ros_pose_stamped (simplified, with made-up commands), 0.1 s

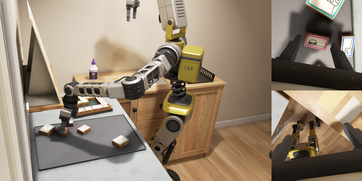R 387 -253 451, 0 0 -100, 0 -100 0, 110. L 428 522 44, 20 6 -98, 27 -96 0, 64. Base. Camera -180 1444 756, 25 -87 -42, -95 -31 7
right_pose: {position: {x: 0.3866, y: -0.2531, z: 0.4511}, orientation: {x: -1.000, y: 0.000, z: 0.000, w: 0.000}}
right_gripper: {position: 0.1100}
left_pose: {position: {x: 0.4282, y: 0.5220, z: 0.0440}, orientation: {x: -0.985, y: -0.135, z: -0.106, w: 0.016}}
left_gripper: {position: 0.0638}
base: {forward: 0.0000, left: 0.0000, turn_left: 0.000}

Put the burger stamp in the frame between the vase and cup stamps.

left_pose: {position: {x: 0.4282, y: 0.5220, z: 0.0380}, orientation: {x: -0.985, y: -0.135, z: -0.106, w: 0.016}}
